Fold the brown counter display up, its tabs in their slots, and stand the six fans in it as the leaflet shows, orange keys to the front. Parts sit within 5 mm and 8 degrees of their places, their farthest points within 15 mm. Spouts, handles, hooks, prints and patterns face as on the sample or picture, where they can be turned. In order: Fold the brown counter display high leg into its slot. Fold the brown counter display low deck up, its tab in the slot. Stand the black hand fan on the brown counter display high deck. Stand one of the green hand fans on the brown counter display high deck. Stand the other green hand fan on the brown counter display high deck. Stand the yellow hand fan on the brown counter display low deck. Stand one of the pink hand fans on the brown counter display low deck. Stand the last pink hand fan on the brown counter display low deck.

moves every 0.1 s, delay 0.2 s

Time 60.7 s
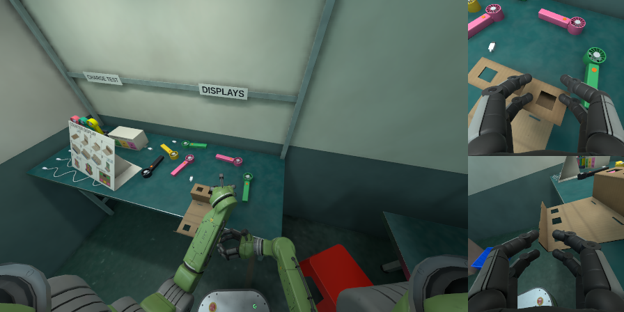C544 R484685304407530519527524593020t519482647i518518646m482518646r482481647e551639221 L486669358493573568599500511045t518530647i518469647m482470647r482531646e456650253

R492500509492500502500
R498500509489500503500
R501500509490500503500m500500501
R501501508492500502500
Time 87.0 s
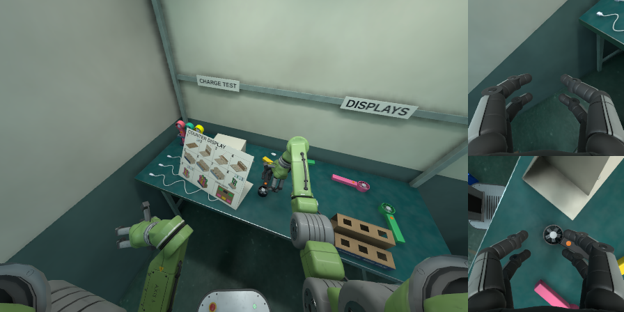C545 R543664364469595497489499599056t519464647i518536647m482536647r482465647e554619290 L413640300423557527560553560045t518530647i518469647m482469647r482531647e444647221

hold
hold
hold
hold
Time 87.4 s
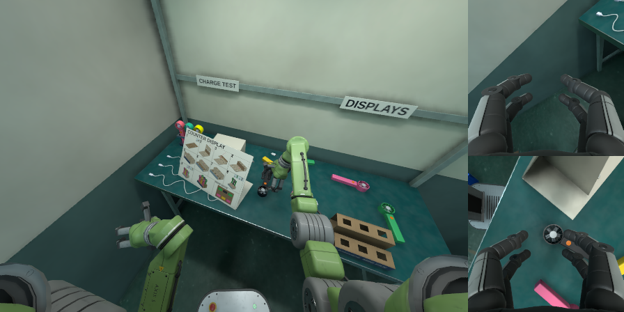C545 R543664364469595497489499599056t519464647i518536647m482536647r482465647e554619290 L413641300423557527560553560045t518530647i518469647m482469647r482531647e444647221

R503500503502493498500
R505501507505486495500
R507501511507481492500
R508503512508477491500
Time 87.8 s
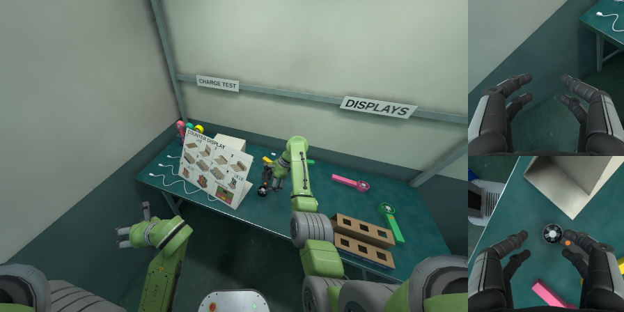C545 R544665365472596497479497598056t519464647i518536647m482536647r482465647e553619292 L413640300423557527560553560045t518530647i518469647m482469647r482531647e444647221

R508503514508474490500
R507504514508472490500
R503504515507471489500
R499506514507470489500
